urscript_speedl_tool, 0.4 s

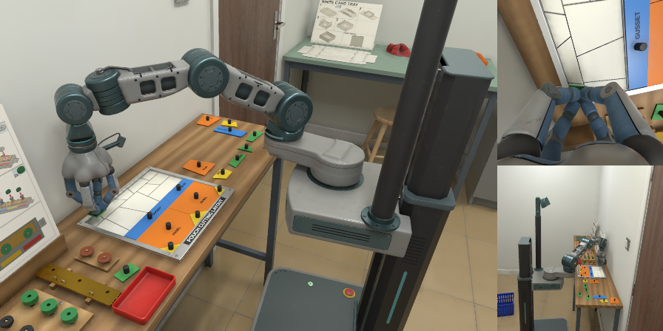R -350 580 740, 1 100 0, 14 0 -99, 6, tips 0 -11 157, 13 0 157, 0 14 157, -12 0 157. Base. Camera 634, 2 53 85, 100 -3 0

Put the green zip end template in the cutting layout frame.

speedl(in_tool([-0.010, 0.004, 0.030, 0.00, 0.00, 0.00]), a=5)
rq_move(255)
set_thumb([0.000, 0.000, 0.000])
set_index([-0.002, 0.003, -0.001])
set_middle([0.000, -0.001, -0.003])
set_ring([0.002, 0.003, -0.001])
set_base([0.000, 0.000, 0.000])
